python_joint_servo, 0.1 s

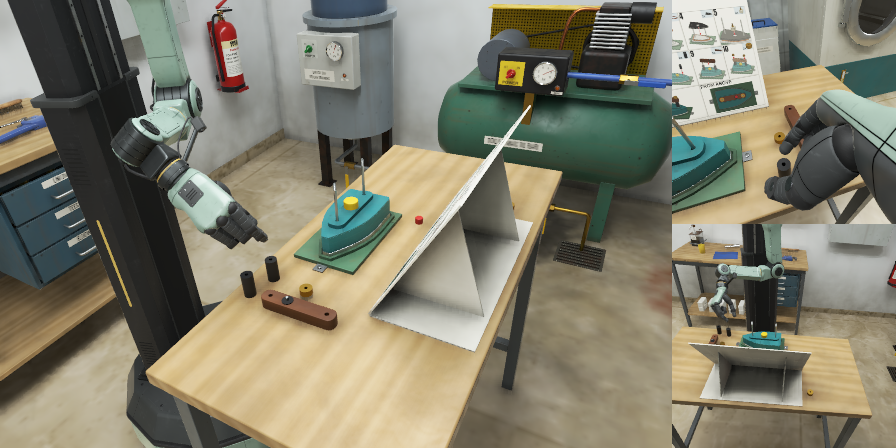R joints 74 -14 117 43 -79 -9, 348 -261 928, 45 40 -80, 62 -78 -4, 21, tips 19 28 149, 20 84 150, 8 53 90, -14 48 80. Torso joints 758. Base. Camera 693 -1002 1433, -20 82 -54, 98 20 -7
arm.servo_j([1.293, -0.247, 2.036, 0.744, -1.380, -0.150])
arm.gripper.move(0.021)
arm.move_thumb(0.019, 0.028, 0.149)
arm.move_index(0.020, 0.084, 0.150)
arm.move_middle(0.008, 0.053, 0.090)
arm.move_ring(-0.014, 0.048, 0.080)
torso.move(0.758)
base.move(0.000, 0.000, 0.000)

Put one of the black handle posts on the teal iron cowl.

arm.servo_j([1.451, -0.259, 1.925, 0.870, -1.280, -0.190])
arm.move_thumb(0.019, 0.029, 0.149)
